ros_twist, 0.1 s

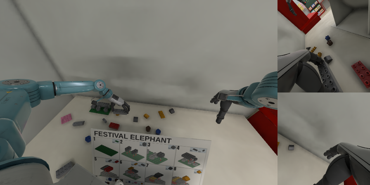R 525 -178 260, 0 0 -100, 100 0 0, 96, tips 15 -12 123, 21 106 124, 4 106 125. L 468 314 74, 0 -1 -100, -31 95 -1, 90, tips 15 3 125, 24 -102 125, 7 -102 126. Base. Camera 148 34 586, 70 30 -65, 40 -92 0

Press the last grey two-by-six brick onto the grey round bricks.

right_twist: {linear: {x: 0.000, y: 0.000, z: 0.000}, angular: {x: 0.00, y: 0.00, z: 0.00}}
right_gripper: {position: 0.096}
right_thumb: {thumb_x: 0.000, thumb_y: 0.000, thumb_z: 0.000}
right_index: {index_x: 0.000, index_y: 0.000, index_z: 0.000}
right_middle: {middle_x: 0.000, middle_y: 0.000, middle_z: 0.000}
left_twist: {linear: {x: -0.006, y: 0.246, z: 0.008}, angular: {x: 0.04, y: 0.02, z: -0.11}}
left_gripper: {position: 0.075}
left_thumb: {thumb_x: 0.000, thumb_y: 0.000, thumb_z: 0.000}
left_index: {index_x: 0.000, index_y: 0.000, index_z: 0.000}
left_middle: {middle_x: 0.000, middle_y: 0.000, middle_z: 0.000}
cmd_vel: {linear: {x: 0.000, y: 0.000}, angular: {z: 0.00}}
